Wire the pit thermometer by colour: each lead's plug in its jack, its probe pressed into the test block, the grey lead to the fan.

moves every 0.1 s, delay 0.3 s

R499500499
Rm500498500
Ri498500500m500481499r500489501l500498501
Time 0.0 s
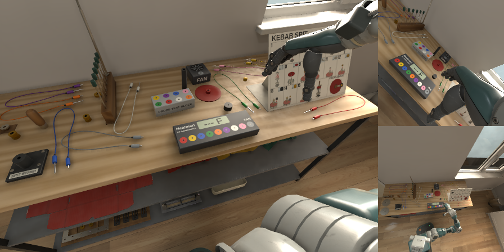C550 R555562335500600500451500587096t515488623i521606624m504606625r487607622l472604602e608571274

Ri496500500m500456485r500458494l502476507
Ri495500500m502444462r502436467l506446496
Rm502457456r503448447l507438468
Ri498500500m502481467r502476454l504461454
Rr501496475l502487462
Rm500499493r500500493l500501484
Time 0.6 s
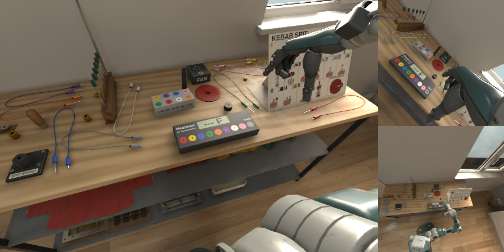C550 R555562335500600500451500587073t515488623i516605624m505548592r489544592l477552599e608571274

Rm500500496l501500495
Rr500500498 B501499504
Rl500500498 B503496514
B505492529
Rl500500499 B508487545
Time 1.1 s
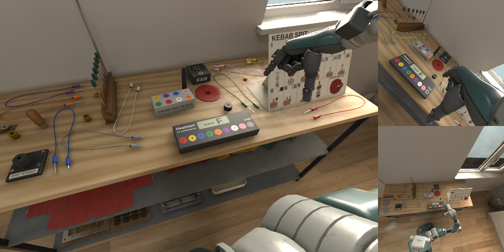C550 R555562335500600500451500587072t515488623i516605624m506544575r490540568l479539561e608571274

R499500501 B511484558
B514481568
B516479574
B516478579
B516478580
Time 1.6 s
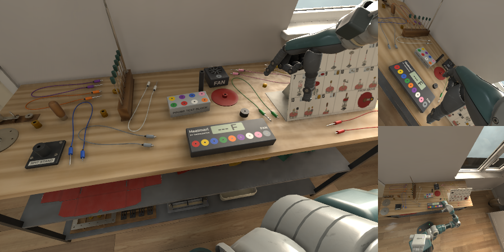C549 R555562335500600500451499587072t515488623i516605624m506544575r490540566l478539560e609572271

B515479578
B515481571
B513483563
B511486552
B507489540
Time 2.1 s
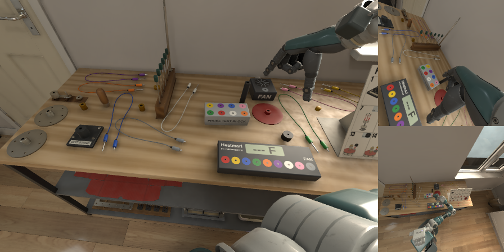C550 R555562335500600500451500587072t515488623i516605624m506544575r490540566l478539560e608571274

B504493525
hold
hold
hold
hold
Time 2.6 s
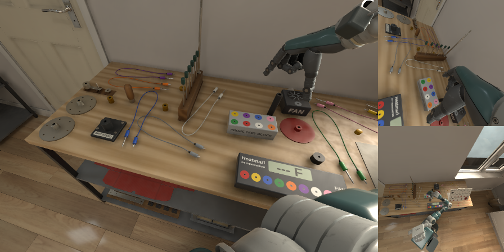C550 R555562335500600500451500587072t515488623i516605624m506544575r490540566l478539560e608571273

hold
R500500500
R503501501500502500500t500506501i499495501
R508503504500504501500t500511501i499489501
R515506508499506501500t500512501i500489501
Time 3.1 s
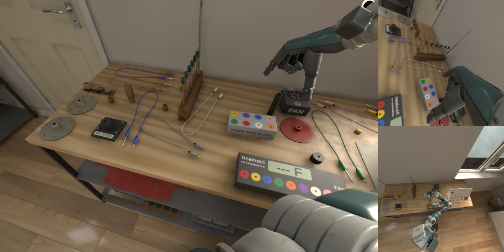C550 R555562335500600500451500587072t515488623i516605624m506544575r490540566l478539560e608571274

R521509512499509502500t500511499i500488496
R529511516499512502500t500510494i500487488
R536514519499515502500t500512487i501486483
R541516522499518503500t500511484i501489487e502507485
R544519524500520503500t501510487i502490493e501507487
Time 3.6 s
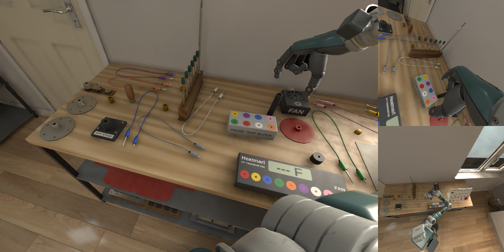C550 R562565339497600499460500592049t515502624i515589623m506544575r490540566l478539560e608573272

R546521525500520503500t501511493i501490498e498512493
R545523525500520503500t501510498i500495500e497513497
R544524525500520504500t500505499i500496500e498509497
R544525524501520503500t500501500e500504495
R544526524501520503500
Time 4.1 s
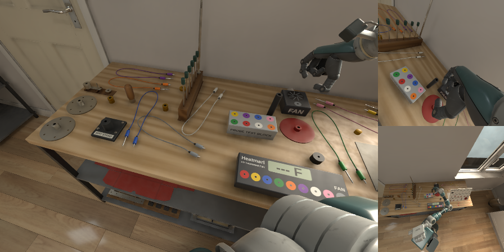C550 R584575350491600499491500600022t516520607i517570608m506544575r490540566l478539560e608578267

R543527524501521503500t500501500
R543527524502521503500t500501499i500497499m500500499
R542527524502520503500t500505499i501494498m500500497r500501498l501500498
R541529523502520503500t500501500i500499500m501500500r500501500l501500500
R541529523502520503500t501501501i500502501m500500501e499496509
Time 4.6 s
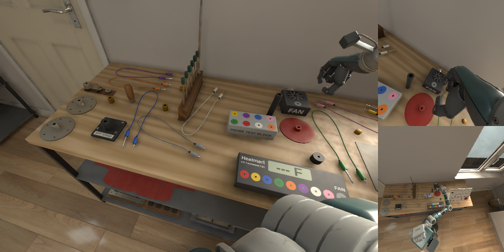C550 R606588362485599503526501597017t517524606i517568608m506544575r490540566l478539560e607580266

R540531522503521503500r500500501l500500501e499495510
R539531522503520502500
R537532521503519502500
R533531519503518502500
R528530516503515501500
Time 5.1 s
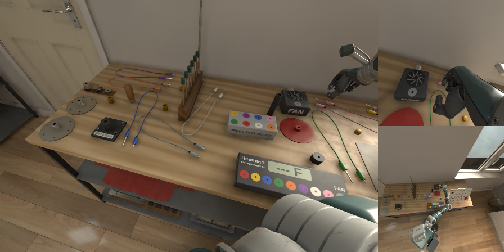C550 R629606375481597513560501580015t517526607i517568608m506544574r490540566l479539560e607580270

R522526513503512501500
R515521509502509500500
R509516505502506500500
R504511502501503500500
R501506500
